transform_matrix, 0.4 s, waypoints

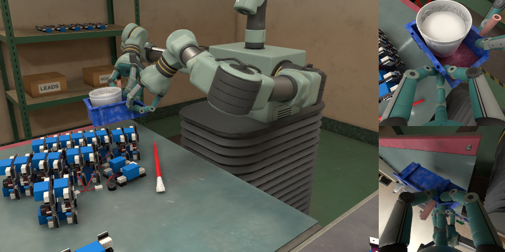R 392 -221 99, 50 50 -71, -79 60 -14, 9, tips 0 -19 145, 7 2 137, -11 4 143. L 419 -112 95, 39 -53 -75, -43 -83 36, 6, tips 0 10 142, 6 -12 143, -5 -6 138. Camera 894 759 410, -58 -73 -36, -79 62 0
right matrix: -0.356 -0.787 0.503 0.392 -0.624 0.601 0.499 -0.221 -0.695 -0.136 -0.705 0.099; gripper: 0.009; thumb: 0.000 -0.019 0.145; index: 0.007 0.002 0.137; middle: -0.011 0.004 0.143
left matrix: 0.815 -0.431 0.388 0.419 -0.184 -0.827 -0.531 -0.112 0.549 0.362 -0.753 0.095; gripper: 0.006; thumb: 0.000 0.010 0.142; index: 0.006 -0.012 0.143; middle: -0.005 -0.006 0.138

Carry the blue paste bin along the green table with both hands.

right matrix: -0.336 -0.794 0.506 0.396 -0.629 0.589 0.507 -0.194 -0.701 -0.147 -0.697 0.153; gripper: 0.015; thumb: -0.001 0.012 0.125; index: -0.006 -0.008 0.133; middle: 0.020 -0.014 0.110
left matrix: 0.812 -0.442 0.381 0.420 -0.189 -0.817 -0.545 -0.094 0.552 0.371 -0.747 0.149; gripper: 0.019; thumb: 0.000 -0.009 0.127; index: -0.021 0.012 0.114; middle: 0.017 0.010 0.120
